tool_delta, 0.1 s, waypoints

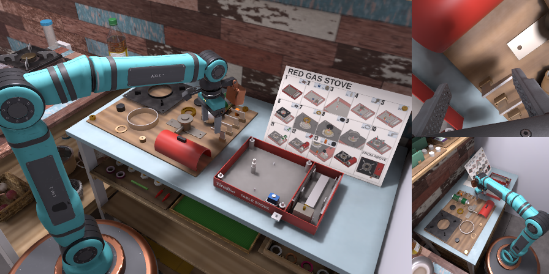R 16 719 951, 1 100 0, -48 1 87, 76. Camera 830, 0 64 77, 100 0 0

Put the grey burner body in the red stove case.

R522580502499501522500
